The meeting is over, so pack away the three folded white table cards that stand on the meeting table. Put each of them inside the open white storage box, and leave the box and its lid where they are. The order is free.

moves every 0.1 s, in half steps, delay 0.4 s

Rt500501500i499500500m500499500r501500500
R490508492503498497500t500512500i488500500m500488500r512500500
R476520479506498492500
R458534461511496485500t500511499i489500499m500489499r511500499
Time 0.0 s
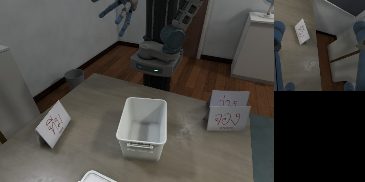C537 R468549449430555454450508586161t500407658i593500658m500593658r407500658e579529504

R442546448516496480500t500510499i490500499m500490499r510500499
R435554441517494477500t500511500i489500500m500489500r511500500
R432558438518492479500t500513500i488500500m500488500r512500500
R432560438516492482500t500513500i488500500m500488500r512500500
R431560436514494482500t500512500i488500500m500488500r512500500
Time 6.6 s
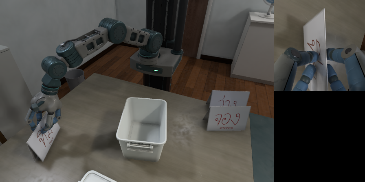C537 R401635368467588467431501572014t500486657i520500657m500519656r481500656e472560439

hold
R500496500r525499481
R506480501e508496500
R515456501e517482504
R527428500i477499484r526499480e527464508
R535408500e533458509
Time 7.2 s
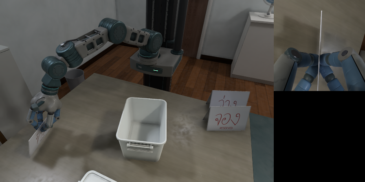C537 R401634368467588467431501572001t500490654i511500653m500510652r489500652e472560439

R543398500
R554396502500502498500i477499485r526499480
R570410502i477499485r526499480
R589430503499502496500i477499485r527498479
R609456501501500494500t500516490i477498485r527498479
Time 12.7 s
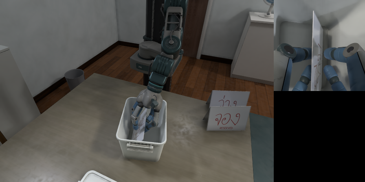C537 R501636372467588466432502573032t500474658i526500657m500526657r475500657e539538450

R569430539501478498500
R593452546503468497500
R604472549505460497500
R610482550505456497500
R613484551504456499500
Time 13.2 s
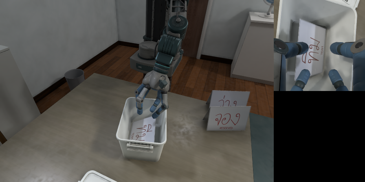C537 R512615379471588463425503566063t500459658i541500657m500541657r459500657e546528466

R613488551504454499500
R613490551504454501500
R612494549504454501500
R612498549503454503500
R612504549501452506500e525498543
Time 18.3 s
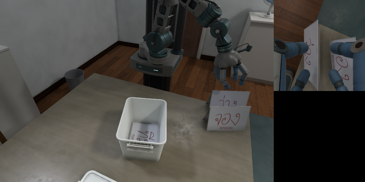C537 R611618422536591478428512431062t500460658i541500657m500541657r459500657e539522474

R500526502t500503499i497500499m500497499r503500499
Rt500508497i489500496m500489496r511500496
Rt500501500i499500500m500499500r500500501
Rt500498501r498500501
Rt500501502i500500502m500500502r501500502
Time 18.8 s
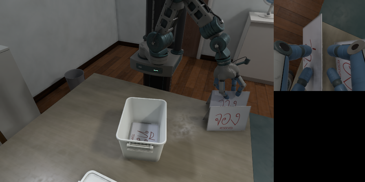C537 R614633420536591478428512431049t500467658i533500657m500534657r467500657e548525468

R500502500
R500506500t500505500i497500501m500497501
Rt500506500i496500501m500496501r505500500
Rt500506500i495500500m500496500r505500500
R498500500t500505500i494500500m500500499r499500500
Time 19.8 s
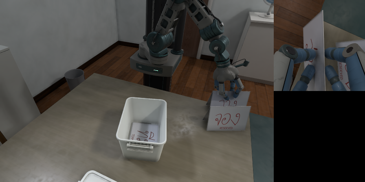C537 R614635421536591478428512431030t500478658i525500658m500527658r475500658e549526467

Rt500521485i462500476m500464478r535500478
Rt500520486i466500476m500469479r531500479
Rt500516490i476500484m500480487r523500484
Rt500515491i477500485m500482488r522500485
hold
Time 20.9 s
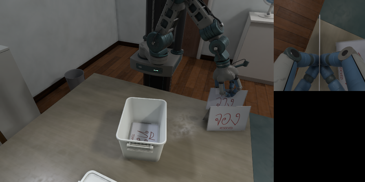C537 R614635421536591478428512431002t500490653i511500652m500511650r490500651e549526467

R477424489t500514491i479499486m500480486r524499481
R470404487t500514492i479499486r524499481
R461392485502504500500i479499487r524498481
R454390480502508500500i479498487r525498481
R436404472502516500500i479498487r525498481
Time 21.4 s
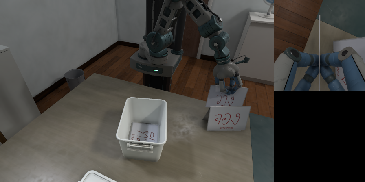C537 R611626419536591478428512431002t500490653i511500653m500511650r490500651e543523471

R417422464502526501500i479498487r525498480
R399450456502540500500i480498487r525498480
R388474451502550500500i480498487m499480485r525498479
R383488450502554500500i480498487m499479485r526498479
R383488448501554498500i480497487m499479485r526498479
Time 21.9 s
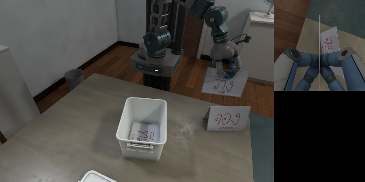C537 R599602414535591476423513437002t500490653i511500653m500511650r490500651e530521479

R381490450501554498500t500513492i480497487m499479485r526497478
R381490450501554498500i480497488m499479485r526497478
R383492450501556498500i481497488m499479485r526497478
R383494448498556500500i481497488m499479484r527497477
R383496450497556503500i481497488m499479484r527497477
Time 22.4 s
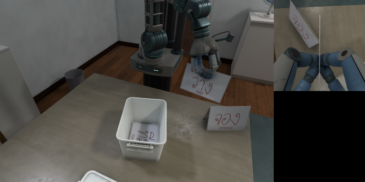C537 R569595401523590464404515478001t500490653i511500653m500511650r490500651e519521485

R383494450493558506500i481497488m499479484r527497476
R383496450492558508500i481497488m499479484r527497476
R387498449491558513500i481496488m499479484r527497476
R394498451491556513500i482496489m499479485r527497476
R405498455491550513500i482496489m499479485r528497476
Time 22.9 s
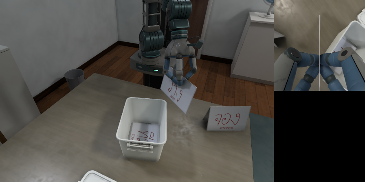C537 R537594387503590457405516528001t500490653i511500653m500511650r490500651e517521485

R426498466493538512500i482496489m499479484r528497475
R451500477494526510500t500513493i482496489m499479484r528497475
R476500487i482496489m499479484r528497474
R493500496499504502500i482496490m499479484r528497474
Ri483496490m499479484r529496474
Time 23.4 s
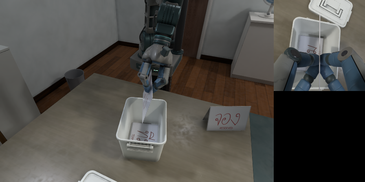C537 R507593375473586456428513569001t500490653i511500653m500511650r490500651e520521474

Ri483496490m499479484r529496474
Ri483495489m499479484r529496473
Ri483495490m499479484r529496473
R500512500i483495490m499479484r529496473
R499532496i483495490m499479484r529496473
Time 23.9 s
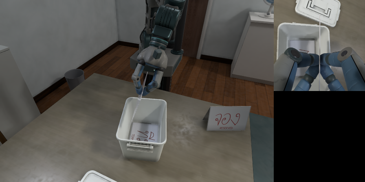C537 R503593373467584457434512574001t500490653i511500654m500511650r490500650e521522469

R497560495502498501500i483495490m499479484r529496472
R496584493i484495491m499479484r530496472
R496598491502498500500i484495491m499479484r530496472
R496602491502498500500i484495491m499479484r530496472
R496600493504498499500i484495491m499479484r530496472
R499594496i484494491m499479484r530496472
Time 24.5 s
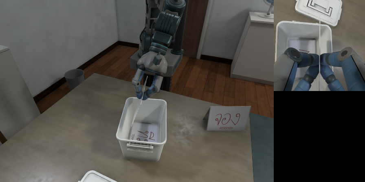C537 R502602372467584458433510574001t500490653i511500653m500511650r490500650e522523464

R500580498502498500500i484494491m499479484r530496472
R500560500i484494491m499479484r530496472
R500538500i484494491m499479483r530496472
R500516502500500500500i484494491m499479483r530496472
Ri485494491m499479483r530496472
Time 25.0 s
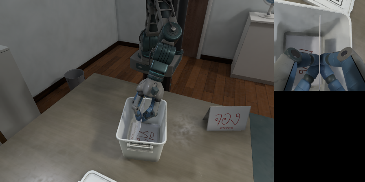C537 R502628370467586460433508574001t500490653i511500654m500511650r490500650e522528451

Ri485494491m499479483r530496472
Ri485494491m499479483r530496472
Rt500509495i489497494m499485489r522497481
Rt500503498i497499498m500495497r507499495
Rt500499500i501500500m500501500r499500500
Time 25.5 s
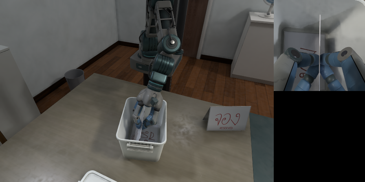C537 R502635370467586460432508573001t500490653i511500654m500510650r490500650e523530448

Rt500497500i503500500m500503500r497500500
Rt500495500i505500500m500504500r496500500
hold
hold
hold
Rt500497501i503500501m500501501r498500501
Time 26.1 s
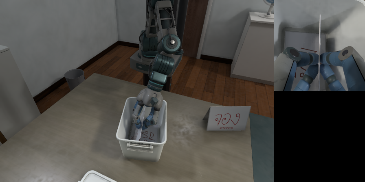C537 R502635370467586460432508573007t500488654i514500654m500513650r487500651e523530448

Rt500494502i505500502m500504504r496500504
Rt500493503i506500503m500506505r493500505
Rt500494503i506500503m500507505r493500505
Rt500496502m500506504r494500503
Rt500497501i503500501r496500502
Rm500503501r497500501
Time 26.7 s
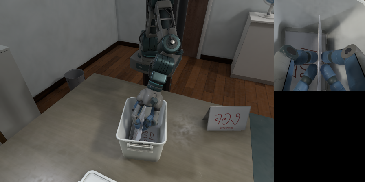C537 R502635370467586460432508573016t500482655i519500654m500517652r484500652e523530448

R500496500t500493500i508500500m500508500r492500500
R503476505t500484500i517500500m500517500r483500500
R511452512500498500500t500485500
R520426522500494500500
R531412526502488500500
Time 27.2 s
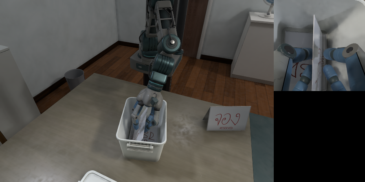C537 R502635370467586460432508573031t500475658i525500657m500525657r475500657e523530448

R558418529505474497500
R585436529507458494500
R605458528509446496500e489488556
R618474528509438496500
R623482524509434496500
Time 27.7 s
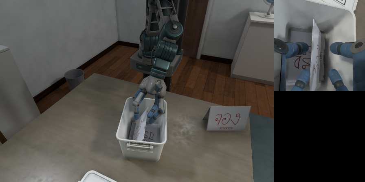C537 R507618375470586458427508568063t500459658i541500657m500541657r459500657e523523464

R625486526508434498500
R627492525505434503500
R627500525503434505500
R627508525502436508500
R625514526498438509500
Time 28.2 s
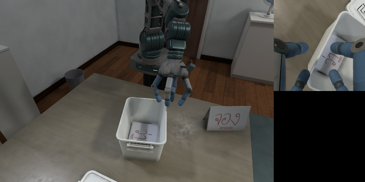C537 R537609382496590456403507524064t500459658i542500657m500541657r459500657e522521474

R625520526496438509500
R623522526496440509500
R615524524496444507500
R602522521497450505500
R575518515497462503500
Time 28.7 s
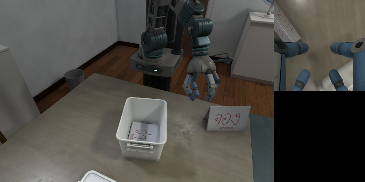C537 R568610388513591460404501471064t500459658i542500657m500541657r459500657e527522472

R549512509499476502500
R524506505498488500500
hold
hold
R498498500
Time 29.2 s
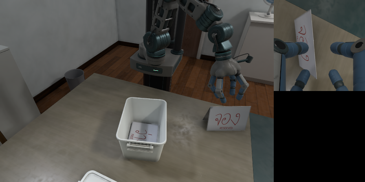C537 R596616394524591466428493431064t500459658i542500657m500541657r459500657e539524466

hold
Rt500502500i499500500m500499500
R503514497t500505500i495500500m500495500r504500500
R508536492t500505500
R510554489t500505500i495500500r504500500
R506562492t500505500i495500500m500496500r504500500
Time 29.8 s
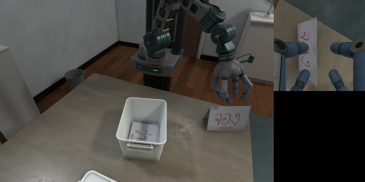C537 R599616395526591466432492427064t500459658i542500657m500541657r459500657e541525465

R501560498i495500500m500496500r504500500
R500552500m500496500r504500500
R500534500t500503499i497500499m500497499r503500499
Rt500508498i490500497m500490497r510500497
Rt500499500i499500500m500499500r501500500
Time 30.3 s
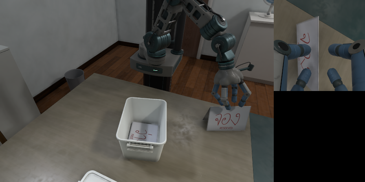C537 R601626393526591467432492427052t500465658i536500657m500536657r463500657e545527460

Rt500498501i502500501m500501501
Rt500499501i503500502m500503502r497500502
R500502500t500504500i497500501m500498501r502500501
R500504500t500505500m500496501
R500504500t500505500i495500500m500495500r504500500
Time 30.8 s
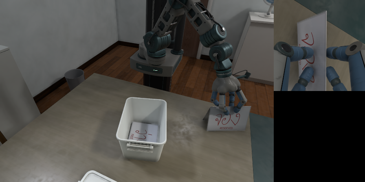C537 R601634393526591466432492427037t500472656i528500656m500528656r471500656e548530457

Rt500505500i495500500m500495500r505500500
Rt500505500i499500500m500499500
R500502500t500505500r505500500
Rt500505500r500500499
Rt500505500
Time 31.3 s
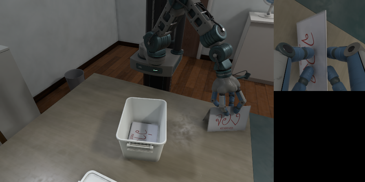C537 R601635393526591466432492427036t500474657i528500658m500528658r471500657e548530457

Rt500501500i498500499m500498499r502500499
Rt500510495i482500492m500482492r518500493
Rt500519488i468500482m500468482r531500484
Rt500525484i462500476m500462476r537500477
Rt500517489i475500484m500476485r523500485
